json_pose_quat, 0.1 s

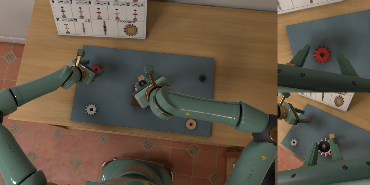R 498 12 261, 44 38 -81, 67 -74 2, 29. L 597 242 59, 50 -27 -82, -46 -89 1, 70. Base. Camera 274 -21 1125, 21 5 -98, 13 -99 -2
{"right": {"position": [0.498, 0.012, 0.261], "rotation": [0.101, -0.887, -0.346, -0.288], "gripper": 0.029}, "left": {"position": [0.597, 0.242, 0.059], "rotation": [0.078, 0.928, -0.223, 0.289], "gripper": 0.070}, "base": [0.000, 0.000, 0.000]}

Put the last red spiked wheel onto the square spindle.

{"right": {"position": [0.497, 0.012, 0.252], "gripper": 0.000}, "left": {"position": [0.597, 0.242, 0.049]}}
